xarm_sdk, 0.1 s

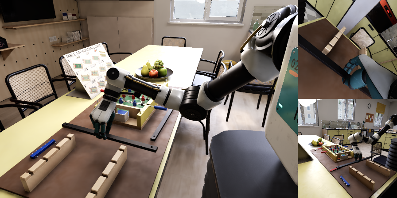R 513 -329 819, 11 -3 -99, 26 97 0, 15, tips 15 33 124, 24 62 125, 7 63 126, -10 41 57, -22 41 51. Base. Camera 253 268 1286, 13 -89 -45, -99 -14 0
arm.set_servo_cartesian([512.9, -328.8, 818.7, 179.9, 6.6, 165.1])
arm.set_gripper_position(132)
arm.move_thumb(14.9, 32.6, 124.2)
arm.move_index(23.8, 62.4, 125.5)
arm.move_middle(6.7, 62.5, 125.6)
arm.move_ring(-9.5, 41.4, 56.9)
arm.move_little(-21.7, 41.5, 51.1)
base.move(0.0, 0.0, 0.0)

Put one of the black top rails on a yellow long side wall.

arm.set_servo_cartesian([524.1, -365.1, 854.2, 180.1, 5.9, 154.1])
arm.set_gripper_position(4)
arm.move_thumb(17.0, 50.5, 118.3)
arm.move_index(22.0, 53.5, 122.5)
arm.move_middle(5.5, 53.6, 122.3)
arm.move_ring(-10.5, 42.3, 56.0)
arm.move_little(-21.2, 41.1, 51.7)
